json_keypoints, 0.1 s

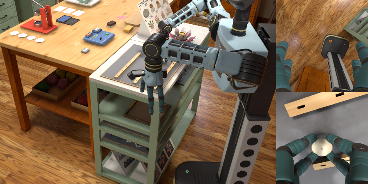R 331 -450 888, 0 0 -100, 65 76 0, 15, tips 19 -16 130, 19 15 130, -19 16 131, -19 -15 130. L 431 348 1190, 0 0 -100, 24 -97 0, 112, tips 19 66 131, 19 -66 131, -19 -66 131, -19 66 131. Base. Camera 491 1308 1918, -1 -81 -59, -100 -1 3
{"right": {"points": [330.3, -450.4, 1007.6, 319.6, -463.4, 887.5, 341.9, -436.9, 887.7], "thumb": [19.2, -15.8, 130.1], "index": [18.6, 15.1, 130.3], "middle": [-18.6, 16.1, 130.6], "ring": [-18.6, -15.1, 130.2]}, "left": {"points": [430.7, 348.9, 1309.7, 446.8, 284.6, 1189.9, 414.6, 412.3, 1189.5], "thumb": [18.6, 66.1, 131.0], "index": [18.6, -66.1, 131.0], "middle": [-18.6, -66.1, 131.0], "ring": [-18.6, 66.1, 131.0]}, "base": [0.0, 0.0, 0.000]}

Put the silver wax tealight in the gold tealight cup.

{"right": {"points": [331.0, -451.7, 1010.0, 323.8, -458.8, 890.0, 336.8, -443.1, 890.0], "thumb": [18.8, -10.9, 128.8], "index": [18.6, 6.4, 127.2], "middle": [-18.6, 7.1, 127.5], "ring": [-18.6, -6.2, 127.0]}, "left": {"points": [430.8, 349.0, 1309.7, 446.9, 284.6, 1189.9, 414.7, 412.3, 1189.4]}, "base": [0.0, 0.1, 0.000]}
